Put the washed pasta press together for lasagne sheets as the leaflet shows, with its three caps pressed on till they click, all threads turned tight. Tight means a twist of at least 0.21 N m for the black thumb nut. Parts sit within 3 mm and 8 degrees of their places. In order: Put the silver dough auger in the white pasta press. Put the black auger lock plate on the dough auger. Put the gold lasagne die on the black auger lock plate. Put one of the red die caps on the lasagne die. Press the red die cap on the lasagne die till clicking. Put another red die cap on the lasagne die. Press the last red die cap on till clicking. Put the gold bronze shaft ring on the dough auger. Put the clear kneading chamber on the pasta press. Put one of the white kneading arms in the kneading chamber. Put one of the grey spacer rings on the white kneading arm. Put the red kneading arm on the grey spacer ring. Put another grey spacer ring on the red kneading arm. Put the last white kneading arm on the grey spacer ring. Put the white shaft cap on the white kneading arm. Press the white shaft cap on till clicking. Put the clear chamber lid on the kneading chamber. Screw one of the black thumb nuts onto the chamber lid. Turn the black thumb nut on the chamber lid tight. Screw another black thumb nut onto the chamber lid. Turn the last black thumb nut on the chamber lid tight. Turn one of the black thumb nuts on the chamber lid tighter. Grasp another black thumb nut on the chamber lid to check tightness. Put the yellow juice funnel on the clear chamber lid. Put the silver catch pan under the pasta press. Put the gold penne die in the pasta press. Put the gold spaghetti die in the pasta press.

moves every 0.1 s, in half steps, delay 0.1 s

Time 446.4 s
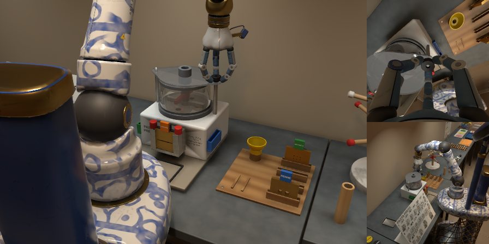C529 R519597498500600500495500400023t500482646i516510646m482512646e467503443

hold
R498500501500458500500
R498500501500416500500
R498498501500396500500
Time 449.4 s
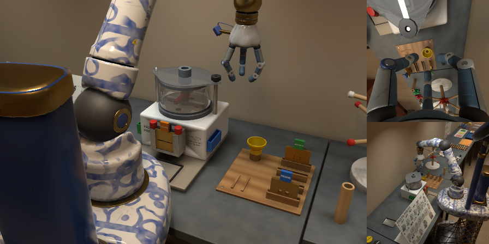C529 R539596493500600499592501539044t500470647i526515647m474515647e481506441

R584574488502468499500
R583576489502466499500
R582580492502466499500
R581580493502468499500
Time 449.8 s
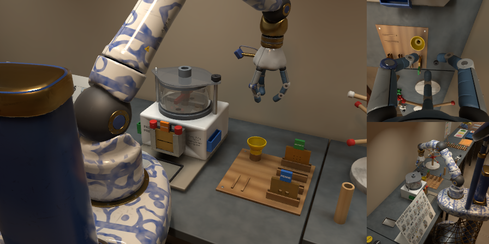C529 R557612491499600500580501560044t500470647i526515647m474515647e495516446

R579580495502468499500
R579580495502468499500
R579580495502468499500
R578580496500468497500
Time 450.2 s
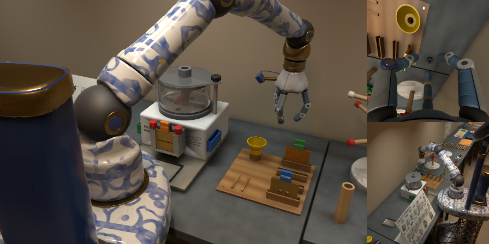C529 R576631489499600500562501579044t500470647i526515647m474515647e513536449

R569574495502472496500
R556564495503476498500
R538546496502486499500
R520532500
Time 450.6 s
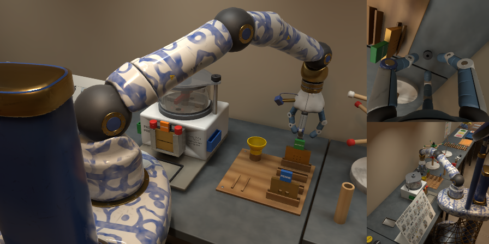C529 R588644488499600500547501588044t500470647i526515647m474515647e522553449

R506516501
hold
hold
hold
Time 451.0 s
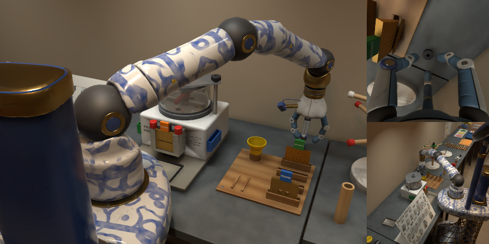C529 R588646488500600500547500588044t500470647i526515647m474515647e523555449

R501508502
R500520503
R498538501
R498546501500498497500t500504500i498498500m503499500
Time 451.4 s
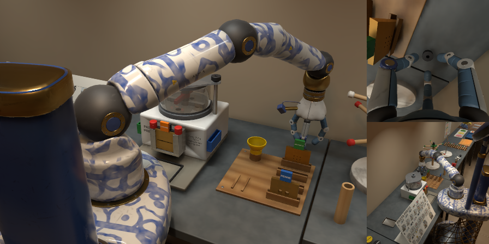C529 R588650488500600500547500588044t500470647i526515647m474515647e523558450

R498542501t500506500i493496500m507496500
R500528500500500500500t500506500i491495500m504498500
R499516498t500506500i495497500m505497500
Rt500501500i499499500m501499500
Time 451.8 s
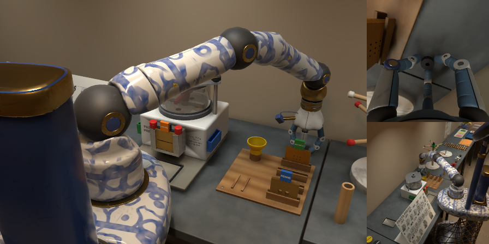C529 R588657488500600500547500588030t500477647i519511647m479512647e524562450

Rt500507497i492495496m510494496
Rt500503500i498499500m502499500
Rt500504499i496498499m504498499
Rt500513494i483491491m516491491
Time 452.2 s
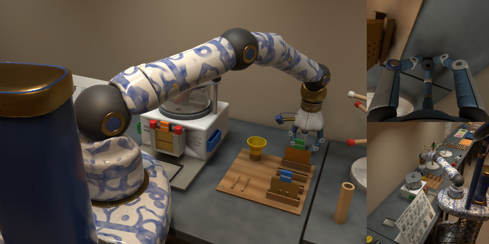C529 R588657488500600500547500588026t500479647i518510647m481511647e524561450

Rt500522488i472484481m528484481
R500498500t500523487i472483479m528484480
R500494500t500521488i472484480m527485482
R500490500
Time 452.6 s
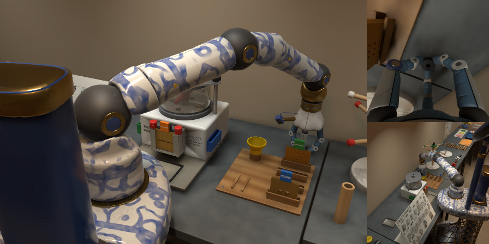C529 R588657488500600500547500588022t500481645i516510646m483509645e524561450

R500486500t500522488i471483479m528486481
R500486500i471482478m529485480
hold
R500498500
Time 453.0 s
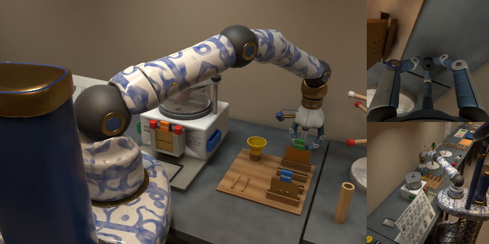C529 R588655488500600500547500588022t500482645i516510646m483509645e524560450

hold
hold
R500486500500496500500
R497472500500492500500m530486480
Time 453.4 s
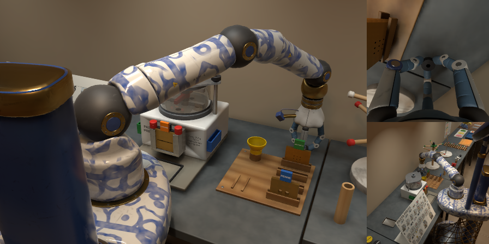C529 R588654488500600500546500589022t500482645i516510646m483509645e524559450

R491448502500476500500
R486428505500460500500
R473410508500446500500
R460400513500438500500
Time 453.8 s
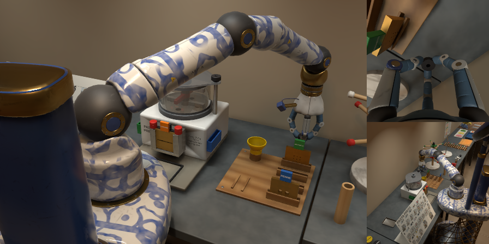C529 R586643489501600500527500596022t500482645i517510646m484509645e522552449

R445400517500434500500
R435406520498434501500
R430412521498434501500
R424416523498432501500
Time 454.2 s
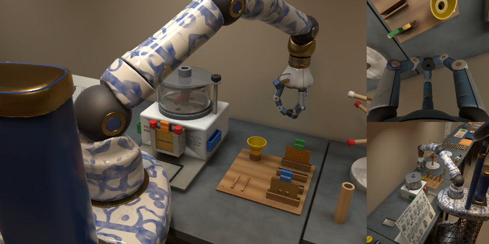C529 R573620493501600500474500597022t500482645i517510646m484509645e512531445

R417420526498432501500
R414426526498434501500
R411432525498434501500i470482478m529487481
R408436525498434501500
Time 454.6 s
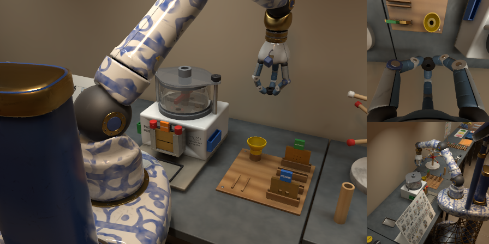C529 R557606498501600500436501577022t500482645i517510646m484509645e504521442

R405440528498434501500
R404446529498434501500
R401450528498432501500
R398454528498432501500
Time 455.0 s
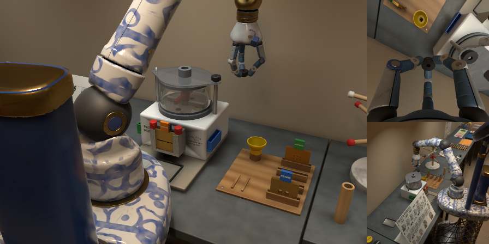C529 R535593504502600499405502532022t500482645i517510646m484510645e491509438

R396460529498434501500
R396466529498434501500
R394472529500434503500
R394476529498436504500
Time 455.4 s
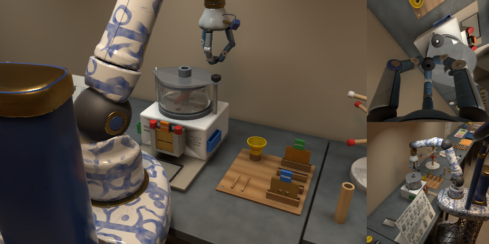C529 R515586510502600499401502490022t500482645i517510646m484510645e485506437

R392482530498436501500
R392490530498434501500e483498508
R390498531498432501500
R395506530498434501500
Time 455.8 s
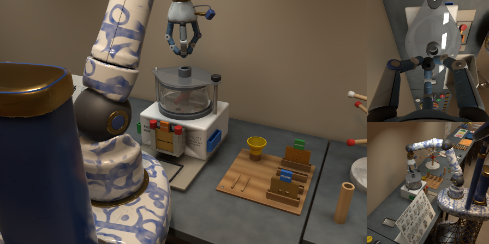C529 R492583516502600499417501445022t500482645i517510646m484510645e479504437

R405516528500442503500
R420524524500450503500
R449526516500466503500
R476522508500482500500
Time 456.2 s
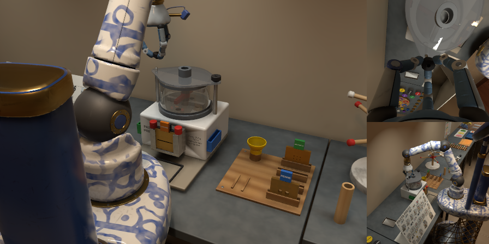C529 R473587522502600498447500415022t500482645i517510646m484510645e477506444

R491514502500492500500
hold
hold
hold
hold
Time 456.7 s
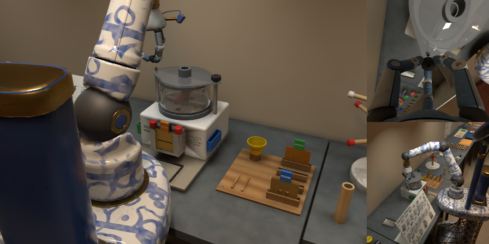C529 R472589522502600498450500413022t500482645i517510646m484510645e477507444

R503502500m530488481
R507508500
R510510500501500502500
R508510501
R506514501
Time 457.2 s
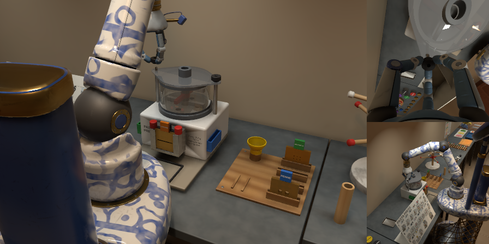C529 R473591522502600499450500413022t500482645i517509646m484510645e478507444

R503518500
R500518500i469483477m528487481
R499514498
R499510498
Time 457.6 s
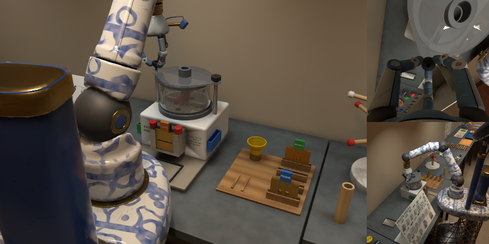C529 R474594522502600499450500413022t500482645i518509646m485510645e479507445

R500512500
Rt501522488i468484476m528486482
hold
hold
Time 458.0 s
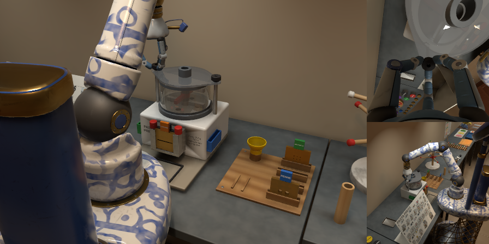C529 R473596522502600499450500413022t500482645i517509646m484510645e479508446

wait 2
Rt501517491i473486481m525489485
Rt501514494i476488485m521491489
R500500500t501512495i478489487m519492491
R500502500t501510496i480490489m517493492
Rt501509496i481491490m516494493
Rt501509496i482492490m515494493
Rt501508497i483492491m514494494
Rt501508497m513495494
Rt501507497i484493491
R501502502500502500500t501507497m512495495
R501502502500506500500t501507497i484493492
R500500500500514500500t501507497
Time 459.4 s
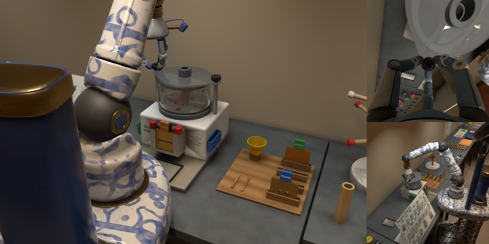C529 R473596522502600499448500414023t500481646i517510646m483511646e479508446

R500500500500520500500t501507497
R500502500500526500500
R500502500500532500500
R500502500498540501500
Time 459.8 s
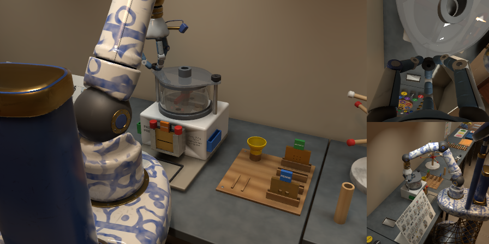C529 R473596522501600499434500425023t500481646i517510646m483511646e478507446

R500502500497546500500
R500502500499556498500
R500502500500564500500
R500502500500572500500
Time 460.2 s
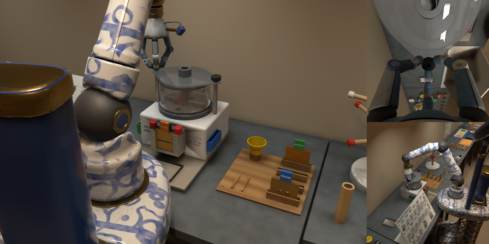C529 R474596522500600498410499456023t500481646i517510646m484511646e476507446

R500502500500578500500
R499502498500584500500t501506497i484494492m511494494
R499502498500588500500
R499502498497592500500
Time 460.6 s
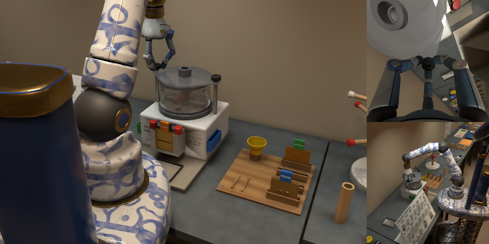C529 R474596522499600499401499514023t500481646i517510645m483511646e472506446

R499500498497598500500
R498500501500606500500t501507498i483493492
R497500500500614500500
R497502500500616500500t501507497i484494492m511495495
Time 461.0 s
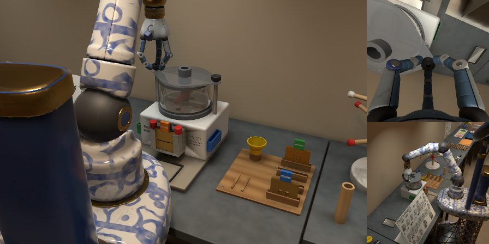C529 R473596522498600499438499578024t500480646i517510645m483510645e469505446

R498502501500616500500
R498500501500616500500
R498500501500616500500
R498500501500618500500
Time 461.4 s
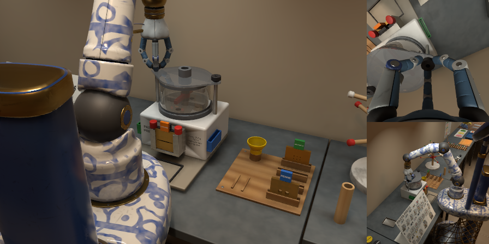C529 R473596522498600501507499600024t500480646i516510645m482510645e466504445

R498500501500616500500t501508497i483493491
R498500501500616500500
R497500502500616500500t501508497i484493492m512496495
R497500502500616500500t501508497i485494493
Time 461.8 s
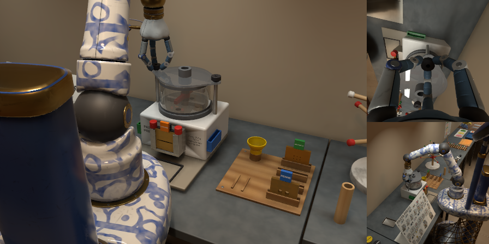C529 R473596522499600502585499553024t500480646i516510645m482510646e461504445

R500500503500618500500
R500500503500616500500
R500500503500616500500t501507497i485492492m513495495
R500502503499616498500
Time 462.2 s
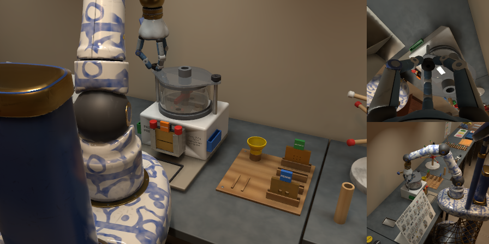C529 R473596522501600502596500472024t500481646i516511645m482511646e457504446

R500502503499618498500
R501500502500616500500t501506498i486492493m514495495
R501500502500610500500
R500502500500572500500
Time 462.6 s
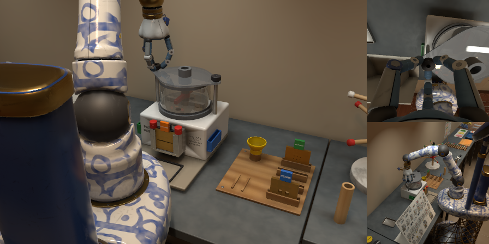C529 R473596522502600501552500415024t500481646i516510646m482511646e454504447

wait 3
Rt500503499i492497497m506497498
Rt500499500i499500500m501500500
Ri501500500m499500500
R501502502500492500500t500498500i501501500m499501500
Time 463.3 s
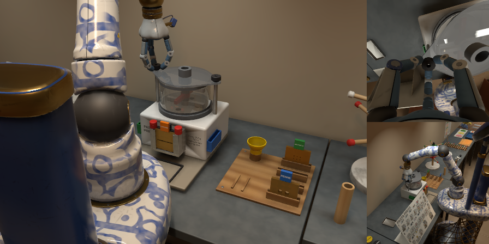C529 R473596522502600501533500406026t500480646i519511646m482512646e453505448

R501502502498454501500t500498500i501501500m498501500
R503502500498412504500t500497500i502501500m498501500
R502500499500388503500t500497500i503501500m497502500
R502500499501384502500i502501499m498502499
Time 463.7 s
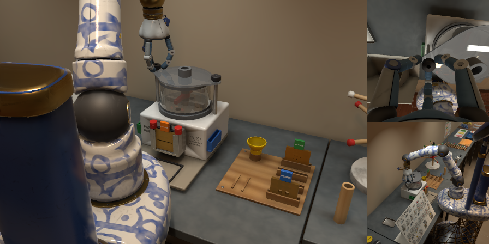C529 R473596522500600500569500427031t500477646i520512646m479513647e454505448

R499498498501386502500t500498500i501501500m499501500e524498495
R500500500500386500500i501501500m499500500
R500500500500386500500t500498500
R499500498500386500500
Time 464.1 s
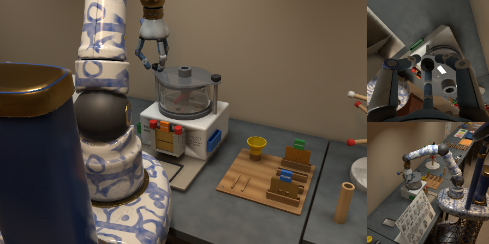C529 R473596522500600500599500512036t500474646i522513646m478514646e460504447

R499498498500386500500i501500500m500499500
R500500500498388501500
R500500500498384501500
R500500500501386502500
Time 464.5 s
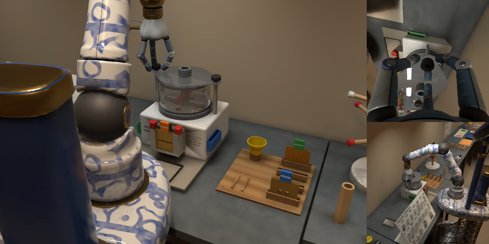C529 R473596522500600500558500582037t500473646i523513646m477513646e463505447

R500498497501386502500
R499500498500386500500
R500500500500384500500
R500500500500386500500
